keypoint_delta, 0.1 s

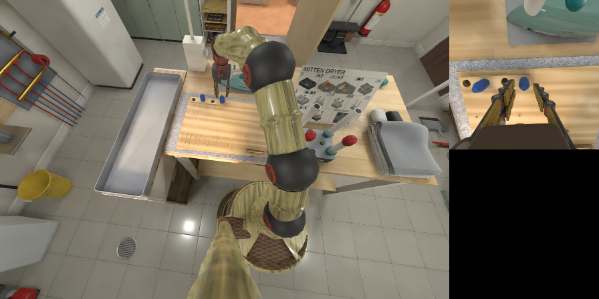R -14 695 651, 0 100 0, 99 0 -12, 44. Base. Camera 796, 0 92 38, 100 0 0

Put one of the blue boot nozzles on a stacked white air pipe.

R500522499499499501499499501 B500500500
